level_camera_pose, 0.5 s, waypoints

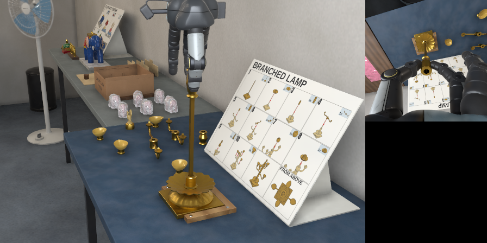R 22 225 884, 2 100 3, -12 -3 99, 17, tips 0 -22 175, 30 94 176, 0 19 177, -30 95 176. Base. Camera 522, 0 34 94, 100 -1 0
R506556471502600503488497599017t500500500i500500500m500500500r500500500 B500500500

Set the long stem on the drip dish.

R504582471555583509487497599002t500511497m500484494
